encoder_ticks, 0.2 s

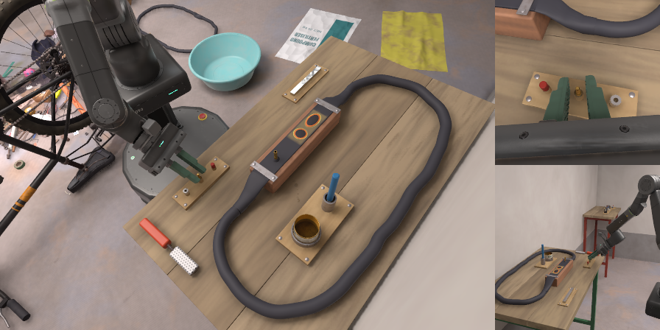R joints 18 37 97 79 35 68, 588 -49 846, 67 38 -64, 49 -87 0, 18. Torso joints 365. Camera 995 -108 1462, -48 23 -84, 57 82 -11
2250,2467,3147,2952,2447,2823,18,365

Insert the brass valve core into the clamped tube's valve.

2250,2467,3148,2953,2447,2823,18,365
